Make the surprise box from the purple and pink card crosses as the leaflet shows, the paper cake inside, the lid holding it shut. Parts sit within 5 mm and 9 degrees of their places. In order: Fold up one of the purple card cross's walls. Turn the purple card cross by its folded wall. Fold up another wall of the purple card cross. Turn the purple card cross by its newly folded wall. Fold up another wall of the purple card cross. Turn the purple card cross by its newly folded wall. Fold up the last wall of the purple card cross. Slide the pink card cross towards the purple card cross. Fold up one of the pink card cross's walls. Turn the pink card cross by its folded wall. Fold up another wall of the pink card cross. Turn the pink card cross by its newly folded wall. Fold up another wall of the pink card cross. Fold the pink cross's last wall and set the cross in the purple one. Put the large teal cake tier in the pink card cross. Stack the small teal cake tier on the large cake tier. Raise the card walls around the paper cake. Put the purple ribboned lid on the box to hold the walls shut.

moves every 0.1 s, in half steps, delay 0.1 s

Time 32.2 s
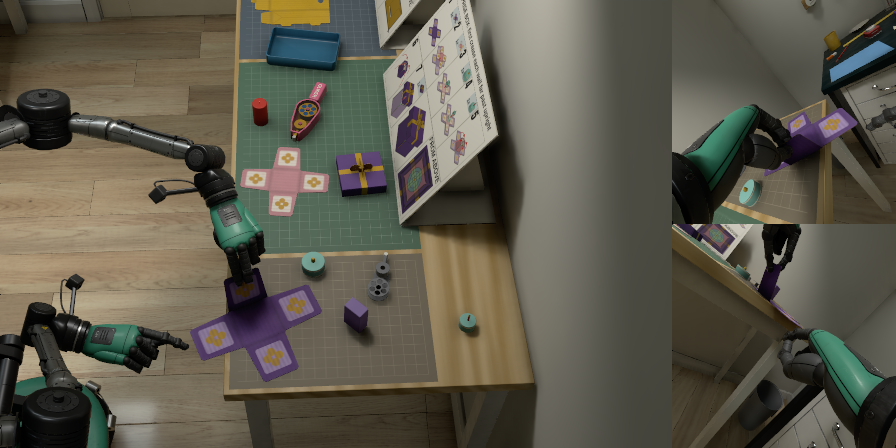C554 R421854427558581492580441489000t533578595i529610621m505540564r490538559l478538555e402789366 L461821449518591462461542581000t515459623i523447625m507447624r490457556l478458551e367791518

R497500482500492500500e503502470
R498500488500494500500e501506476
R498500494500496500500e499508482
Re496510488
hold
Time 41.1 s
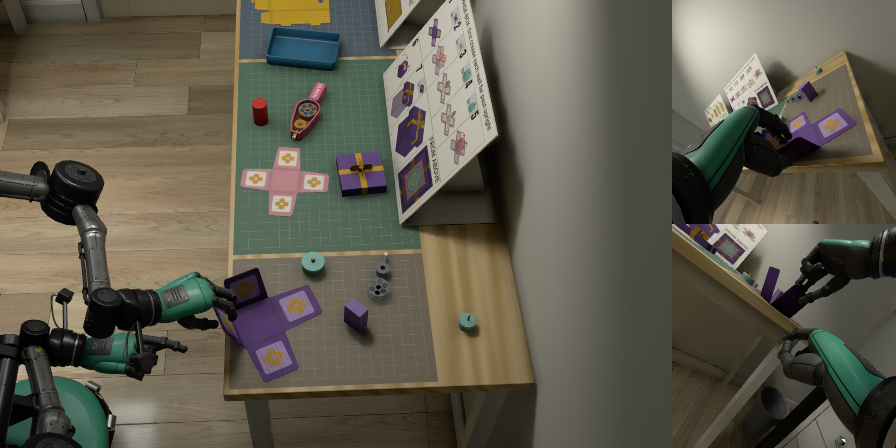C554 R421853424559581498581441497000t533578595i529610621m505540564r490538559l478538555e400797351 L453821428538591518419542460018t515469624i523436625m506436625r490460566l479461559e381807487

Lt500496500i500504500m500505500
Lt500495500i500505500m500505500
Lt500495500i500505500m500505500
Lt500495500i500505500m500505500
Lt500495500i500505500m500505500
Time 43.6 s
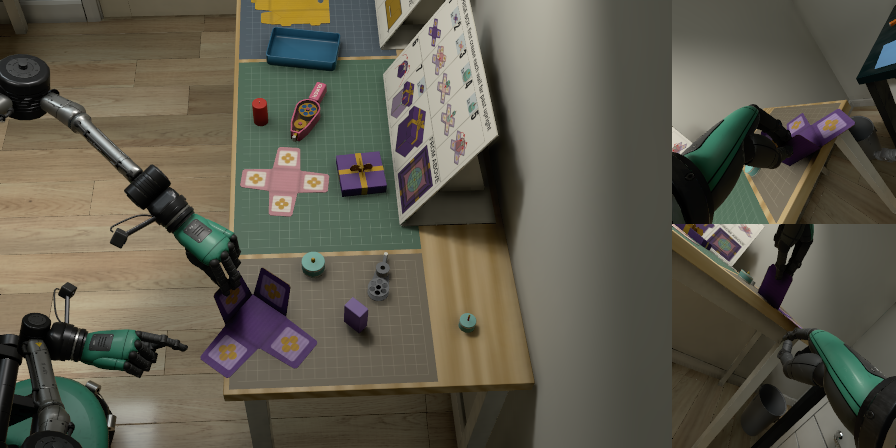C554 R421853425559581495581441494000t533578595i529610621m505540564r490538559l478538555e399799353 L455820445532591474430542558000t515459624i523447626m507448625r490457556l478459551e359779527

L516498514500536500500e516526484
L516500512500538500500e521544477
L516502510498538500500
L514502506498532500500
L510502504500524500500
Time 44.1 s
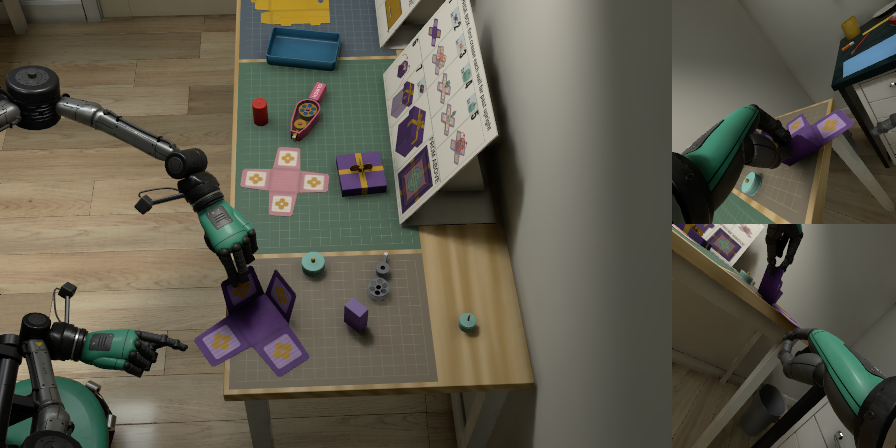C554 R421853425559581495580441494000t533578595i529610621m505540564r490538559l478538555e399799353 L459820449524591465449542575000t515459624i523447626m507448625r490457556l478459551e364784523

L506502502
L504500502500504500500
hold
hold
R504500500
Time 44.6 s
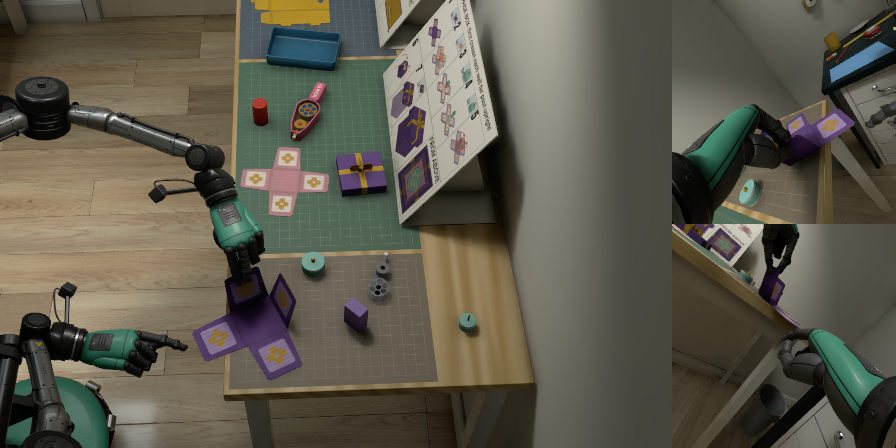C554 R421853425559581495581441494000t533578595i529610621m505540564r490538559l478538555e399799353 L460821449518590461461543581000t515459624i523447626m507448625r490457556l478459551e367786520

R524498505500494500500e497506482
R546496509500490500500e493512468
R546494507500488500500e493510468
R534488505502490500500e499500476
R518470503502494500500
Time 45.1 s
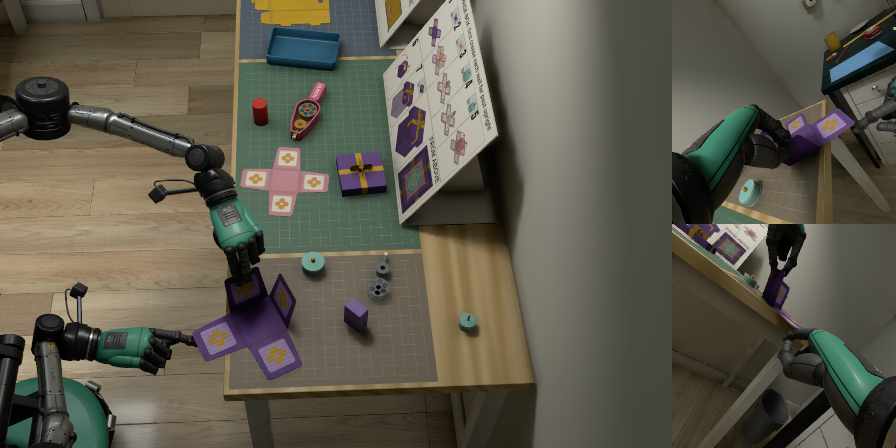C554 R428853427559581498581441498000t533578595i529610621m505540564r490538559l478538555e398801348 L460821449518591462460542581000t515459624i523447626m507448625r490457556l478459551e367786520

R506454502500496502500
R502446500500496504500
R506446498500492506500
R520442497500484512500e515452458
R532440493497474518500e514438442
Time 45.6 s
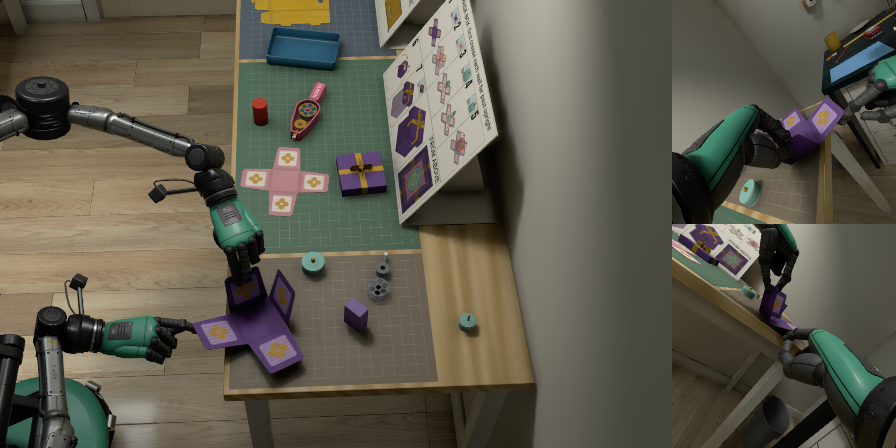C554 R431842427556583502583444503000t533578595i529610621m505540564r490538559l478538555e400796343 L460821449518591462460543581000t515459624i523447626m507448625r490457556l478459551e367786520

R544442493495468524500e510432432
R554450496495464530500e504434436
R564464500491460534500e502436446
R570476502489458534500e501440466
R566492508489470532500e508454498
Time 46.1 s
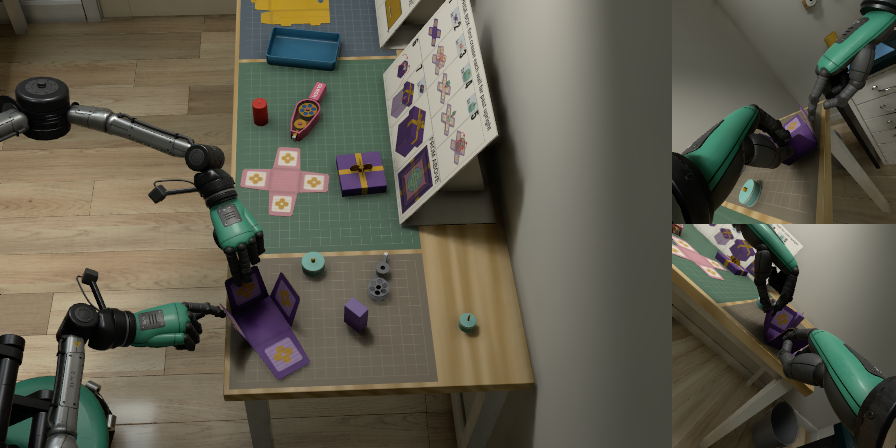C554 R443830426534594510588465531000t533578595i529609622m505540564r490538559l478538555e402779328 L460821449518591462460542581000t516459624i523447626m507449625r490457556l478459551e367786520

R558504514491484526500i500501499e513472524
R544520517491492520500e513490536
R534528515494498516500e511500536
R520528509496500510500
R510524504498500504500
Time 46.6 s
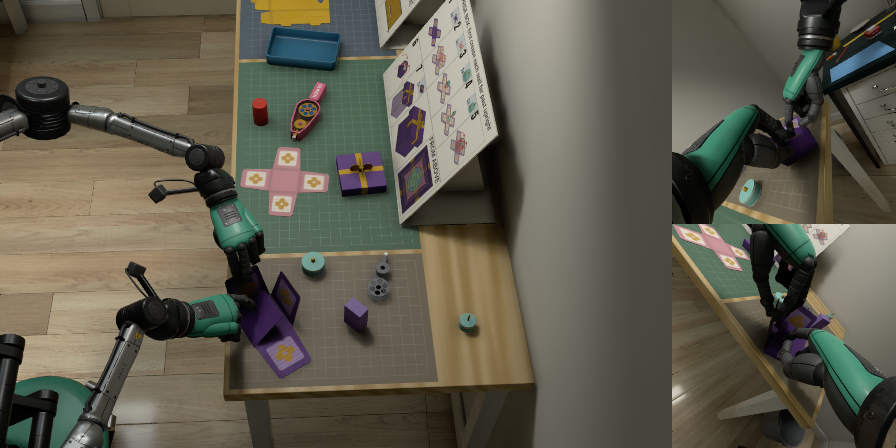C554 R456832430511599506588488547000t533578595i529610621m505540564r490538559l478538555e405773333 L461821449518591462460542581000t516459624i523447626m507449625r490457556l478459551e367786520

R504518502i500500501
R500514500i500499501
Ri500500501
R500506498
Ri499500500
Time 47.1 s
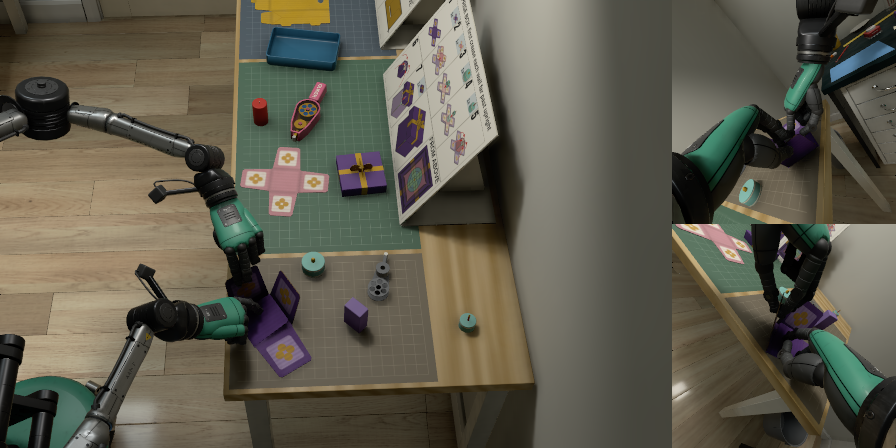C554 R457836431509599505588489547000t533578595i529611621m505540564r490538559l478538555e405775335 L460821449518591462460542581000t516459624i523447626m507449625r490457556l478459551e367786520

Ri499499500
Lt500484494m499506497
Ri499500500
Ri499499500
hold
R500502498498502504500
R502482498496502508500
R504456498492500512500i499498501
R504424500490500516500
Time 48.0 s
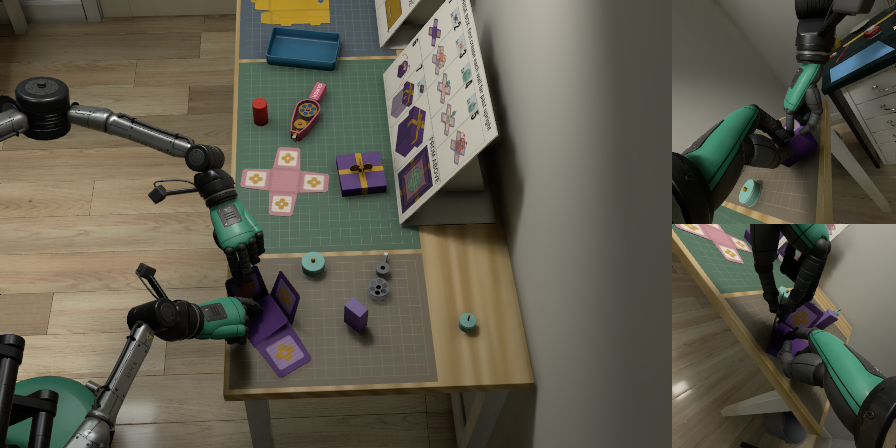C554 R457835430507600505588491547000t533578595i529610621m505540564r490538559l478538555e405774335 L460821449518591462460542581000t515459624i523447626m507449625r490457556l478459551e367786520

R502408500490500518500e509444522
R502414500492500518500i501501500
R502436496494500514500
R488476492496500508500
R472508485
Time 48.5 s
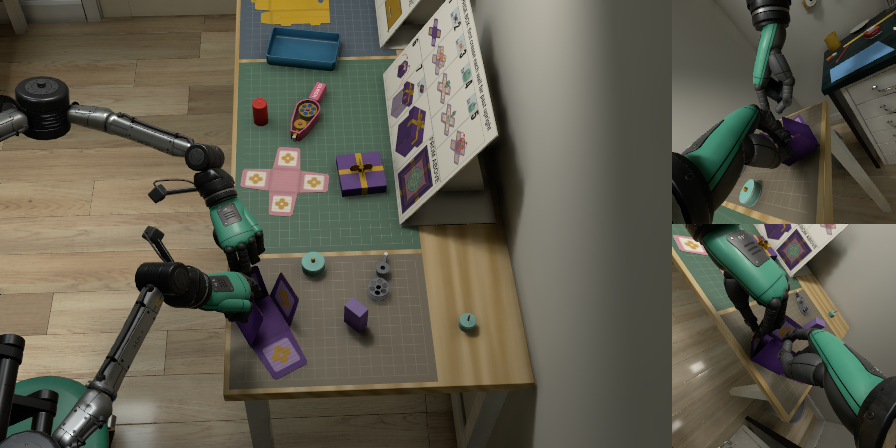C554 R458815430493600497588507547000t533578595i529610622m505540564r490538559l478538555e407763339 L460821449518591462460542581000t515459624i523447626m507448625r490457556l478459551e367786520

R459524477
R451522473
R447516473
R447508473e489496464 Lt500488495i499506497m499505497
R459498479 Lt500496499i500502499m500502499
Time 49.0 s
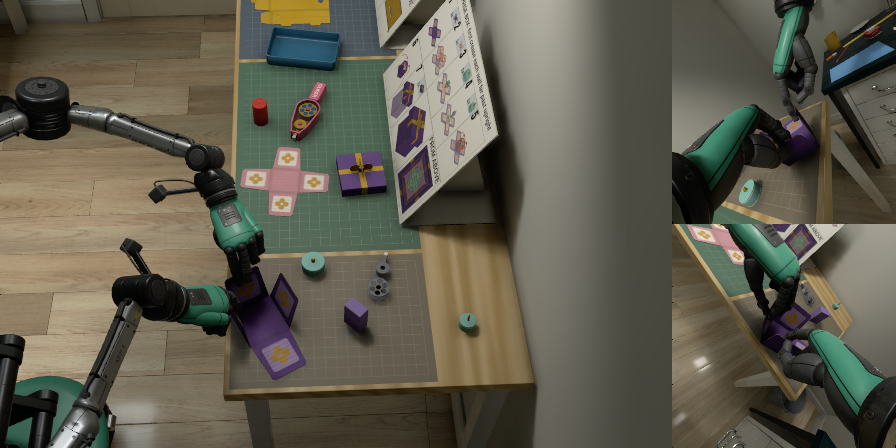C554 R447819424493600496588508547000t533578595i529610622m505540564r490538559l478538555e405765331 L460821449518591462460542581000t515459624i523447626m507448625r490457556l478459551e367786520

R476484489 Lt500501500i500499500m500499500
R490466496 Lt500501500i500498500
R488462496500502498500 Lt500502500i500498500m500498500
R458492485504510486500 L498498500t500502500i500497500m500498500
R425530474511520472500 L498494502t500505500i500494500m500494500r500501501l500501501
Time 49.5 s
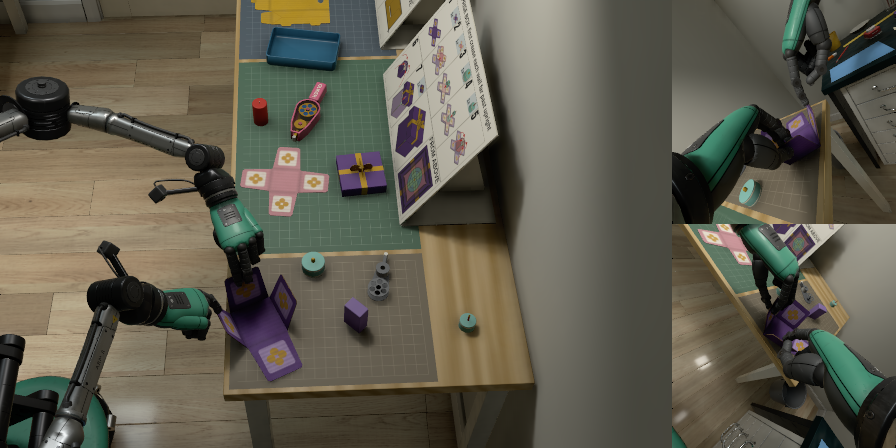C554 R441814421493600496588508546000t533578595i529610622m505540564r490538559l478538555e403762326 L461821449518591462460542581001t515462625i523445625m507446625r490457556l478459551e367786520

R417560474515528462500 L496478508t500510500i500490500m500489500r500500503l500501504
R430574486515532456500e500552504 L492464512500498498500t500510500i500490500m500489500r500501504l500501503
R454590503513532454500e513572546 L486466508500488500500r500503504l501501506
R474598517511532454500e516586576 L478476499500478500500r500502505
R485584520507524464500e510576574 L476486491502470500500r500500504l501501504e463464531
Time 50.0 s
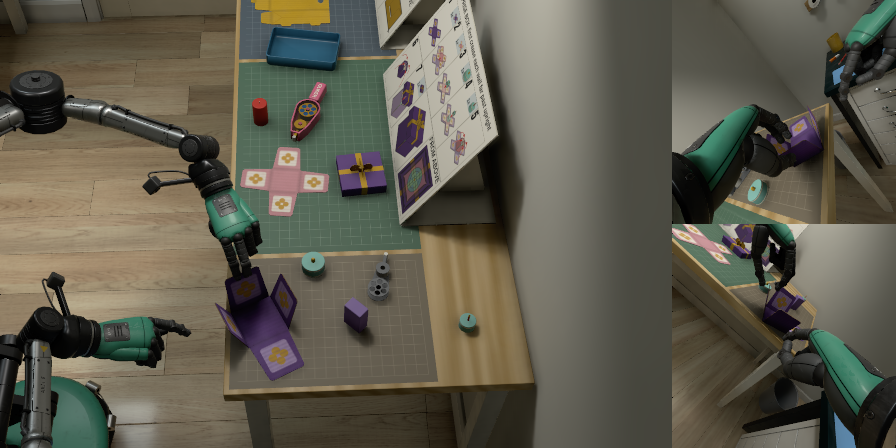C554 R425829417527596506593472523000t533578595i529610622m505540564r490538559l478538555e402773324 L459815451520590462458543580024t515472625i523434625m507434625r490459560l478460555e365783523

R492556516503516476500e504552558 L476488485500464500500r500499503e467458527
R496544512501512482500e501542546 L476492483500462500500r500500502
R498544512501512482500e497540544 L477494481500462500500
R498542512500510484500e495538542 L477494481500462500500r500501501
R496534510500508488500e493530534 L479494479498460500500
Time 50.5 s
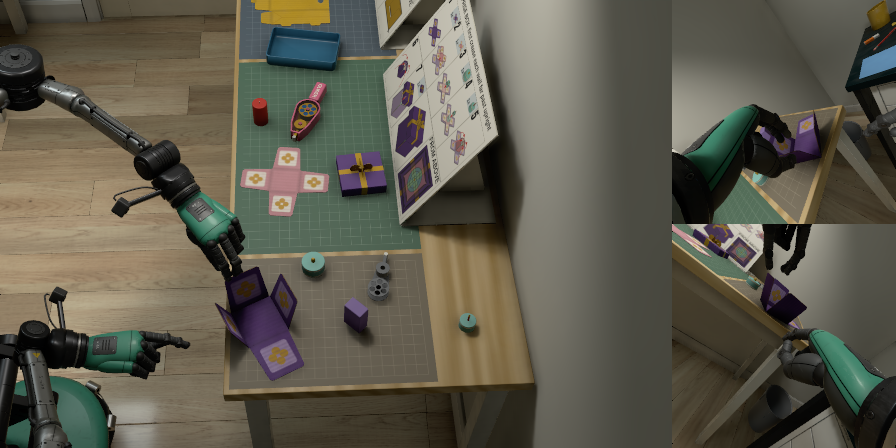C554 R424845421550587503586450506000t533578595i529610622m505540564r490538559l478538555e403788340 L453813448530591471435542564026t515473625i523433625m507433625r490459565l479461559e357775529

R498526506500506490500e493524526 L485496480498456500500
R500520506500506492500e491522520 L487494478500456498500
R498522506500506494500e490528516 L487496478500456498500
R498516504500504494500e492524512 L491496474500450500500
Re496512504 L499500464500438500500
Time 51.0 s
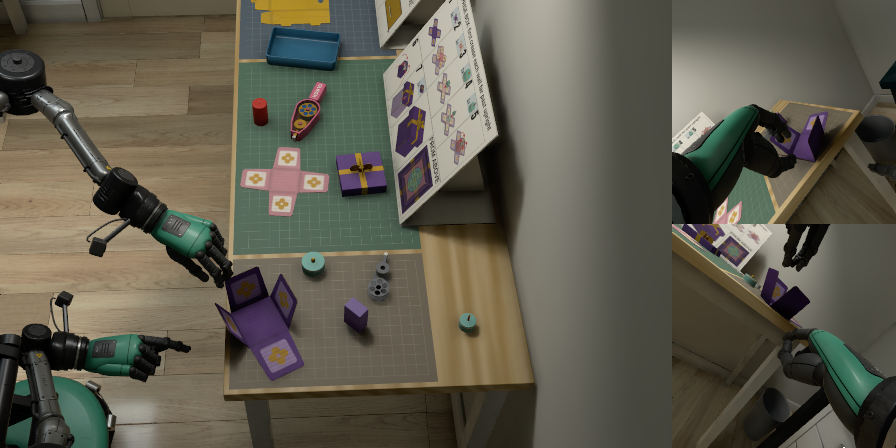C554 R423852423558582500582442501000t533578595i529610622m505540564r490538559l478538555e400795347 L449812443539591484416542535026t515474625i523433625m507433625r490460566l479461559e357779528

R500502500 L505504454500430498500
L507508450500428498500
R500500500 L509514450500430500500
L509514452502436502500
L507512460502448502500e559520392
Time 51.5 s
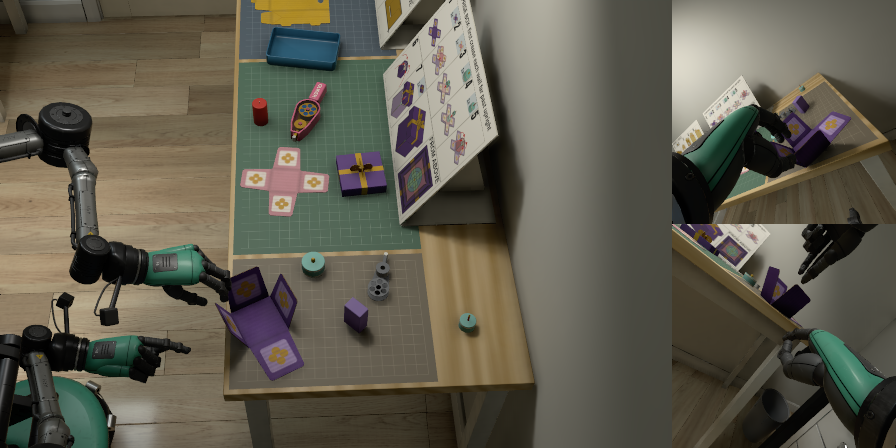C554 R423853423559581500581441500000t533578595i529610622m505540564r490538559l478538555e400797347 L450813433542590507411543481026t515474625i523433625m507433625r490460566l479461559e379793505

L505508472502464500500e536506423
L504506484502480500500
L502504492
L500502498500498500500
L500500500
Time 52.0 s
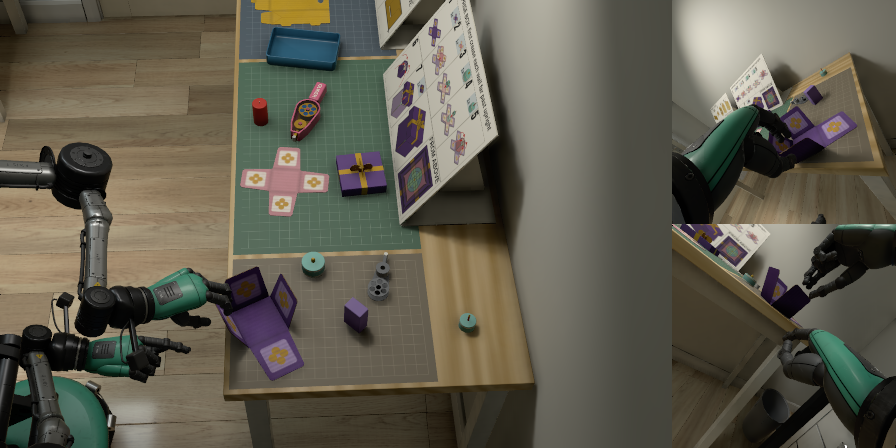C554 R423853423559581500581441500000t533578595i529610622m505540564r490538559l478538555e400797347 L451815427537591520420542457026t515474625i523433625m507433625r490460566l479461559e388796488

hold
hold
hold
L504504502t500497500i500501500m500501500
L506512502t501490498i500504499m499505499r500500499l500500499
L510520504t500497500i500501500m500502500r500500501l500500501
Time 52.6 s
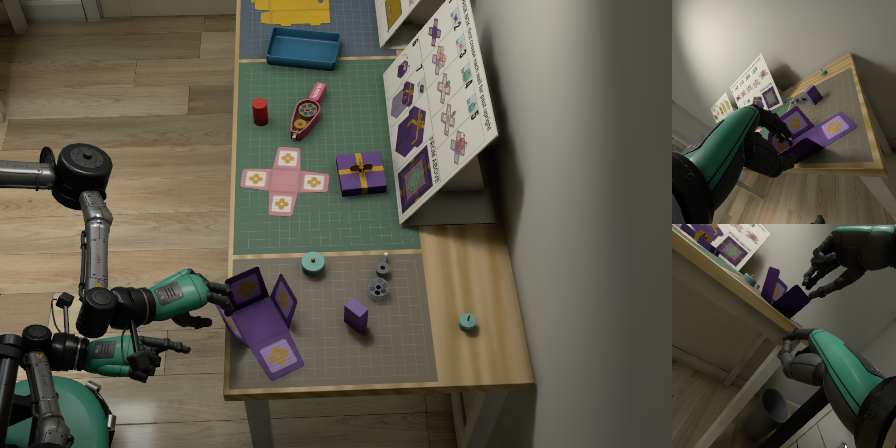C554 R423853423559581500581441500000t533578595i529610622m505540564r490538559l478538555e400797347 L452816427537591520420542457023t515472624i523433625m507434625r490460566l479461559e388796488

L512522504t501492498i500504499m500505498r500499499l500500499
L512520504500498500500t499503501i500500501m500500501r500500501l500500501
L508514504m500499501
L504508500m500498501
Lt500502500
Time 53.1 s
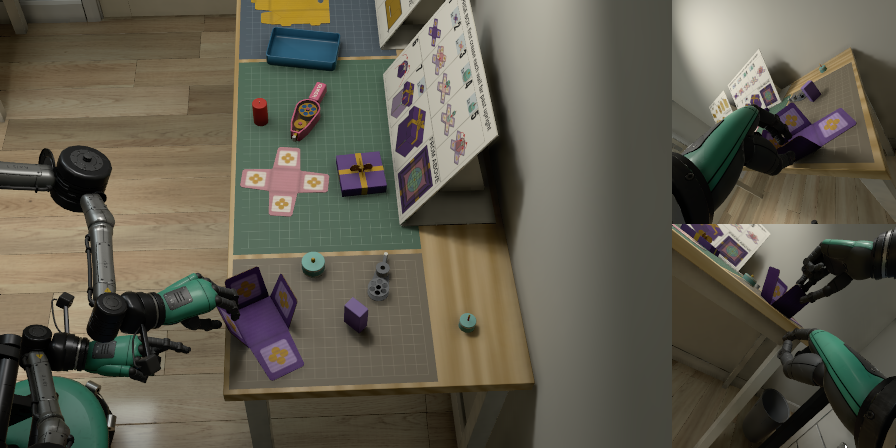C554 R423853423559581500581441500000t533578595i529610622m505540564r490538559l478538555e400797347 L454821428537591520421542456019t515469624i523435626m506436626r490460566l479461560e387798488

hold
Lt500496500i500504500m500503500
Lt500495500i500507500m500505500
Lt500495500i500507500m500506500
Lt500495500i500507499m500506500
Lt500496500i500507499m500506500
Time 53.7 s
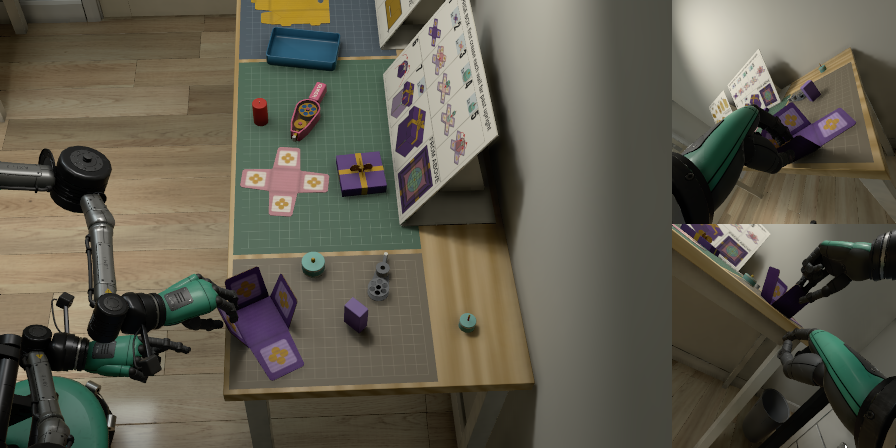C554 R423853423559581500581441500000t533578595i529610622m505540564r490538559l478538555e400797347 L454821428537591520421542456012t515466624i523440626m506439626r490460566l479461560e387798488

Lt500496500i500506500m500506500
Lt500495500i500504500m500506500
Lt500495500
Lt501486495i498507497m499506496r500499499l500500499
Lt503472486i496514493m498513491r500500497l501500497
